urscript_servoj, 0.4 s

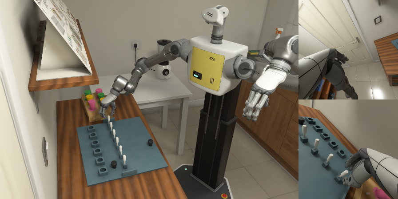R joints 0 58 -22 121 24 -64 52, 526 -423 960, 0 1 -100, 99 -14 0, 29, tips 15 28 134, 26 73 135, 7 74 135, -11 43 71. L joints 29 93 12 117 91 -93 36, 510 483 1426, 0 0 -100, -100 0 0, 104, tips 9 10 133, 25 -112 135, 7 -113 135, -11 -113 131. Torso joints 879. Base. Camera 1328 794 1901, -60 -63 -49, -73 68 2
servoj([0.0036, 1.0179, -0.3869, 2.1039, 0.4182, -1.1226, 0.9082]) # right
rq_move(184) # right
set_thumb([0.015, 0.028, 0.134]) # right
set_index([0.026, 0.073, 0.135]) # right
set_middle([0.007, 0.074, 0.135]) # right
set_ring([-0.011, 0.043, 0.071]) # right
servoj([0.5121, 1.6220, 0.2104, 2.0466, 1.5917, -1.6262, 0.6227]) # left
rq_move(0) # left
set_thumb([0.009, 0.010, 0.133]) # left
set_index([0.025, -0.112, 0.135]) # left
set_middle([0.007, -0.113, 0.135]) # left
set_ring([-0.011, -0.113, 0.131]) # left
set_torso([0.879])
set_base([0.000, 0.000, 0.0000])

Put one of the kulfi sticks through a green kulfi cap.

servoj([-0.0019, 0.9989, -0.3982, 2.0815, 0.3947, -1.1033, 0.9039]) # right
rq_move(227) # right
set_thumb([0.016, 0.036, 0.133]) # right
set_index([0.025, 0.067, 0.134]) # right
set_middle([0.007, 0.067, 0.134]) # right
